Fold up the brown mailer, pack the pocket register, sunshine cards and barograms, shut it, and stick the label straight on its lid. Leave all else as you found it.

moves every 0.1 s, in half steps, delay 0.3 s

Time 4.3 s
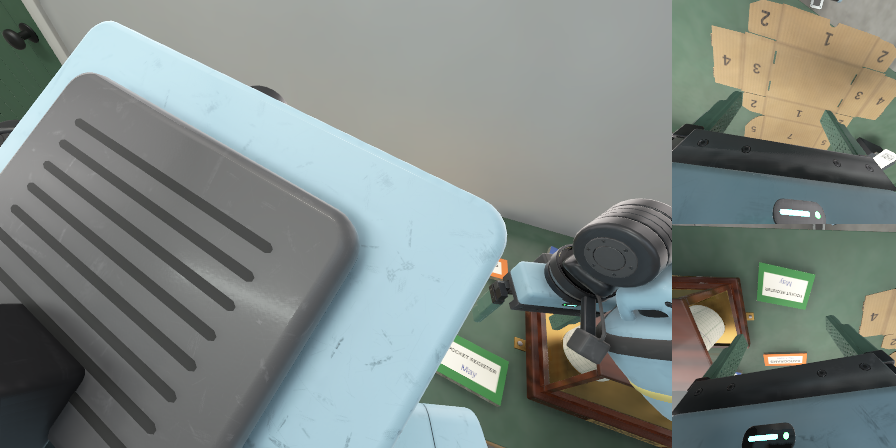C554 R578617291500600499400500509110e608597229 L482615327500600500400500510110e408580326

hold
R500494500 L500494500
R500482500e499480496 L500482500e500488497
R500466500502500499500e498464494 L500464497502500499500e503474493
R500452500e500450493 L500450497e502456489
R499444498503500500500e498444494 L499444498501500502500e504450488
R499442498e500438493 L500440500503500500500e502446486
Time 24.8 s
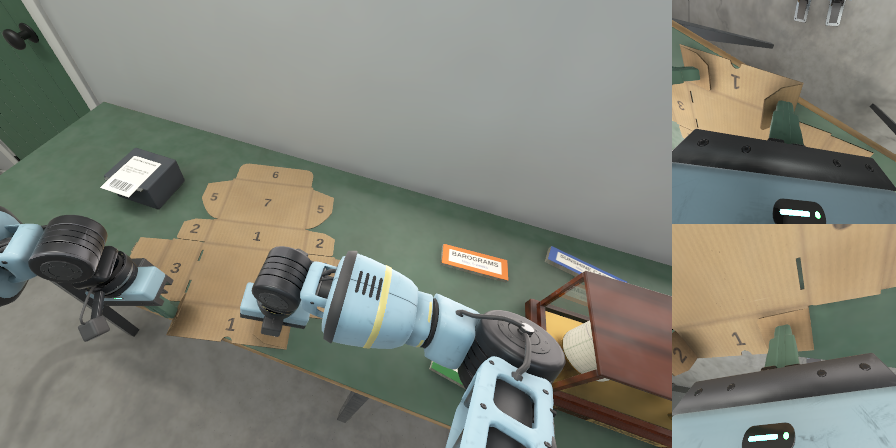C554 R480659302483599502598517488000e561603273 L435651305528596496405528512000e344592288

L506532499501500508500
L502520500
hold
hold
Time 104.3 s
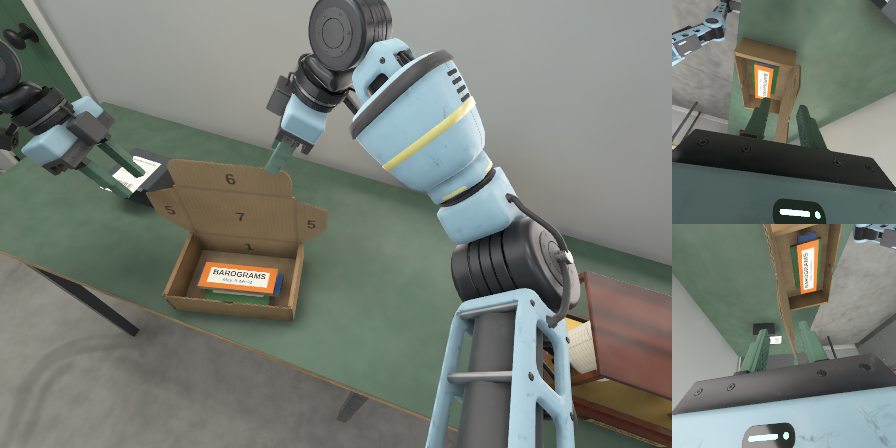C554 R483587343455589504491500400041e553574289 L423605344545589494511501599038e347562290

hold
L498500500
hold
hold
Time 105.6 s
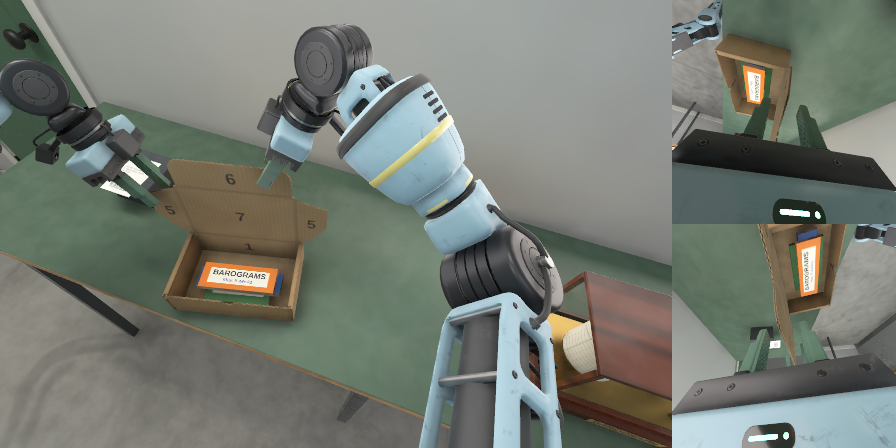C554 R479597343455589502492499400041e551580289 L430617348545589493511502599038e355568294

hold
R500500500500500500460 L500500500500500500462
R500500500500500500460
R500500500500500500466
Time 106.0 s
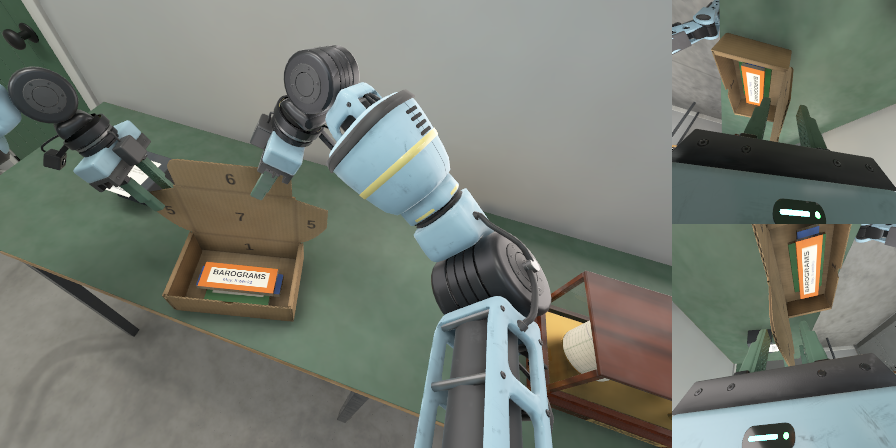C554 R476602342455589502492499400041e550582289 L431618348545589493511502599038e355569294

hold
hold
hold
hold
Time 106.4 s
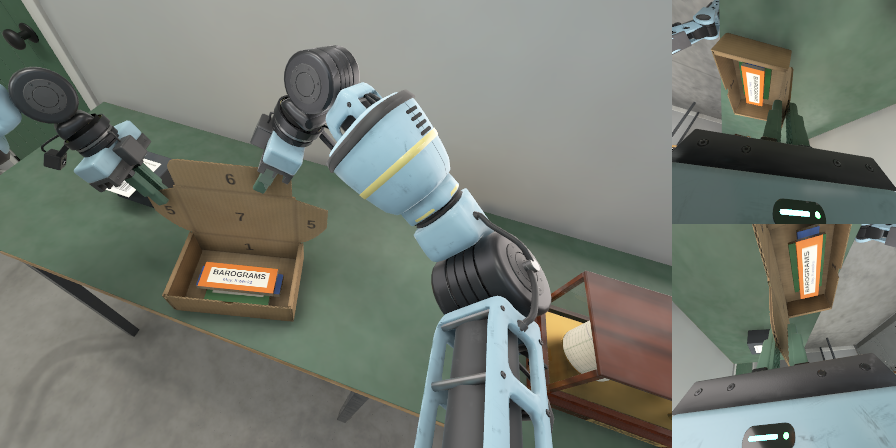C554 R476602343455589502492499400005e550582289 L431618348545589493511502599003e355569294

hold
R497498494516500499500
R499500490534498497500
R499502486548498498500
R501502486558498497500
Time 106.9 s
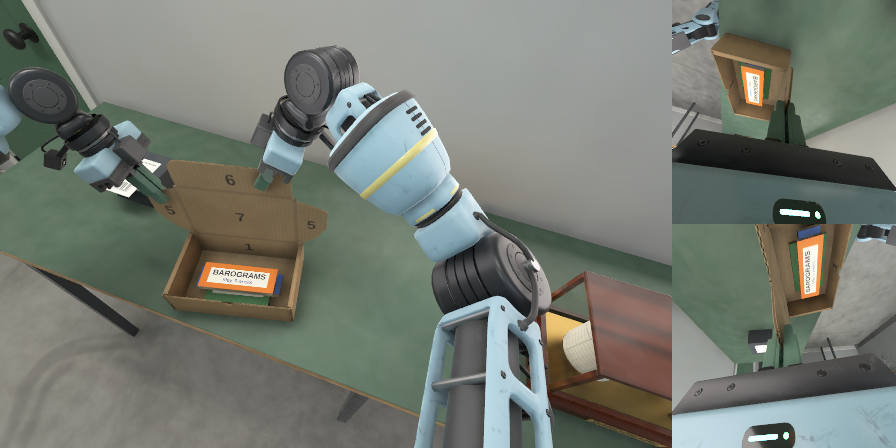C554 R476602343455589504491500400002e550582289 L431618348545589494511501599002e355569294

R499506486566498494500
R499508484570498495500
R499510484570496495500
R499510486568496494500
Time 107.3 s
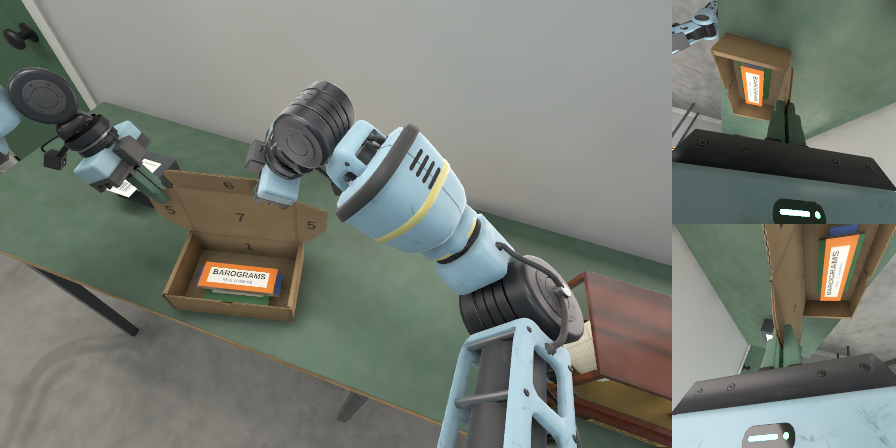C554 R476602340458583537491537408002e559586284 L431618348545589494511501599002e355569293

R499512488566498494500
R499512490564498496500
R497512492562496494500
R497512494560496494500e496582432
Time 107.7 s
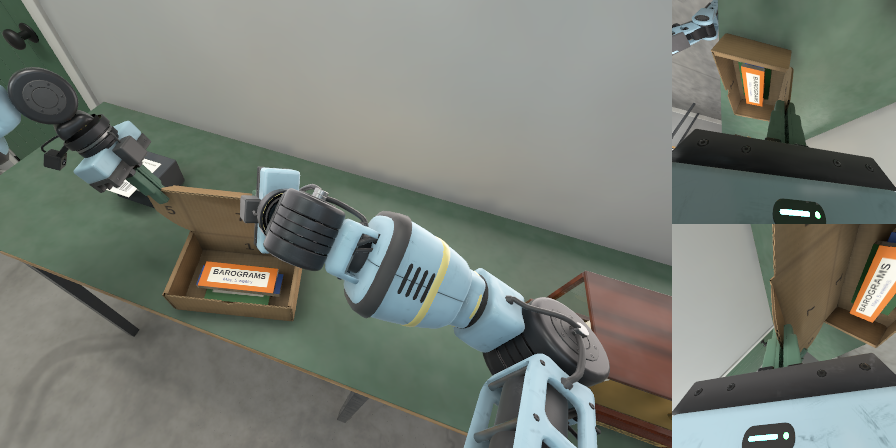C554 R476604338461560570494574434002e567594274 L431618347545589494511501599002e355569294

R497512494556496495500e485594421
R500512496550498495500
R500510496540498496500
R500506498522498498500
